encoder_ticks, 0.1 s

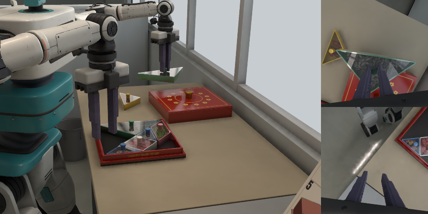R joints 112 62 -96 128 -74 94 -78, 340 -239 183, 0 0 -100, 59 81 0, 40. L joints 81 89 -73 93 90 -98 -31, 376 551 142, 0 1 -100, 57 82 1, 17. Torso joints 380. Base. Camera 619 -1141 593, -14 93 -35, 99 16 2
3322,2752,957,3506,1211,3121,1164,40,2971,3056,1222,3105,3067,930,1698,17,380,0,0,2048

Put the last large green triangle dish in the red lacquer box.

3322,2754,957,3507,1210,3121,1164,40,2959,3056,1235,3235,3091,927,1927,0,381,0,0,2048
